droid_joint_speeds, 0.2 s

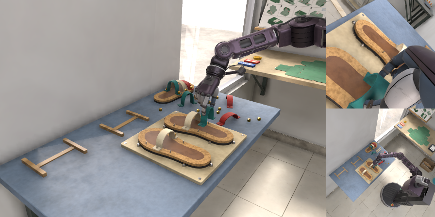R joints 88 24 -109 58 135 -50 -65, 593 -53 90, 0 1 -100, 17 99 1, 24, tips 13 14 105, 13 64 105, 5 38 53, -8 35 47, -18 35 42. Torso joints 711. Base. Camera 339 784 513, 41 -80 -44, -89 -46 2

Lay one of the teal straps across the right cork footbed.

[-0.05, -0.19, -0.03, -0.19, 0.06, 0.02, -0.02, 0.88, 0.000, 0.000, 0.000, 0.000, 0.000, 0.000, 0.000, 0.000, 0.000, 0.000, 0.000, 0.000, 0.000, 0.000, 0.000, 0.001, 0.000, 0.000, 0.00]
